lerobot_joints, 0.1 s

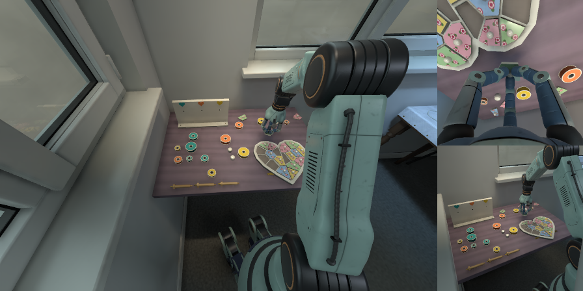R joints 28 27 91 7 51 -52, 457 -251 71, 1 0 -100, 94 34 1, 7, tips 0 -11 146, 10 5 146, -11 6 146. Torso joints 150. Base. Camera 53 184 632, 57 -21 -79, -35 -94 0
{"j1.pos": 28.4, "j2.pos": 27.5, "j3.pos": 91.3, "j4.pos": 7.4, "j5.pos": 50.8, "j6.pos": -52.5, "grip.pos": 5, "thumb_x.pos": 0.0, "thumb_y.pos": -11.3, "thumb_z.pos": 145.9, "index_x.pos": 9.9, "index_y.pos": 5.2, "index_z.pos": 145.9, "middle_x.pos": -10.9, "middle_y.pos": 6.3, "middle_z.pos": 146.0, "t1.pos": 149.9, "forward.pos": 0.0, "left.pos": 0.0, "turn_left.pos": 0.0}

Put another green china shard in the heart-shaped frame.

{"j1.pos": 31.2, "j2.pos": 22.2, "j3.pos": 101.5, "j4.pos": 8.2, "j5.pos": 46.5, "j6.pos": -33.8, "grip.pos": 0, "thumb_x.pos": 0.0, "thumb_y.pos": -5.2, "thumb_z.pos": 143.4, "index_x.pos": 0.9, "index_y.pos": 2.2, "index_z.pos": 140.9, "middle_x.pos": -1.1, "middle_y.pos": 1.4, "middle_z.pos": 140.7, "t1.pos": 149.9, "forward.pos": 0.0, "left.pos": 0.0, "turn_left.pos": 0.0}
